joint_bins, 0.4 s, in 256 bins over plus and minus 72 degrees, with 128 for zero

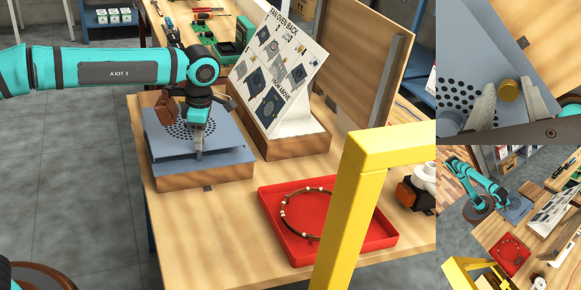R joints 23 3 94 0 83 -152, 640 -245 985, 0 0 -100, -77 -64 0, 34. Camera 26 -944 1649, 57 58 -59, 73 -68 3

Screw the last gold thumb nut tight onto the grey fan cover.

128 128 128 128 128 127 0
